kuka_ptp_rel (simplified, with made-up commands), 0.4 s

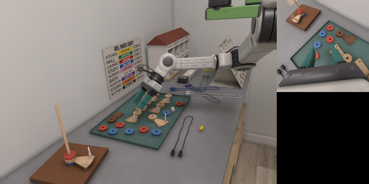R joints 79 61 -96 104 -96 53 -35, 806 -15 116, 42 56 -72, 80 -60 0, 52. Torso joints 406. Base. Camera 351 672 509, 51 -77 -38, -85 -51 -10

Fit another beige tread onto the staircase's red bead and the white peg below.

PTP_REL {A1 9.90, A2 -1.46, A3 -3.67, A4 0.42, A5 -0.84, A6 -1.99, A7 -2.27}
